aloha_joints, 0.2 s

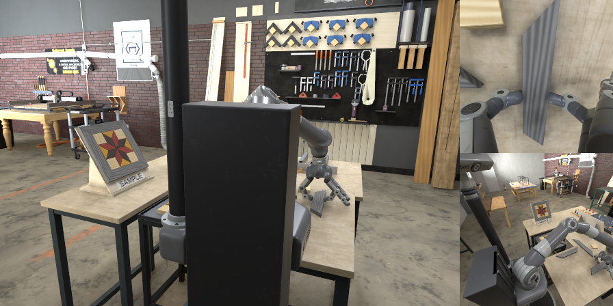R joints -23 67 -49 74 29 70 39, 725 -70 16, 0 -7 -100, 2 -100 7, 42, tips 0 -35 158, 30 120 161, 0 30 159, -30 120 161. Torso joints 800. Base. Camera -599 -188 543, 90 38 -24, 39 -92 1
[-0.399, 1.173, -0.850, 1.300, 0.514, 1.213, 0.673, 0.28, 0.000, -0.035, 0.158, 0.030, 0.120, 0.161, 0.000, 0.030, 0.159, -0.030, 0.120, 0.161, 0.800, 0.000, 0.000, 0.000]

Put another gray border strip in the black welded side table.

[-0.404, 1.172, -0.861, 1.301, 0.517, 1.224, 0.667, 0.17, 0.000, -0.034, 0.158, 0.030, 0.112, 0.167, 0.000, 0.027, 0.159, -0.030, 0.112, 0.167, 0.800, 0.000, 0.000, 0.000]
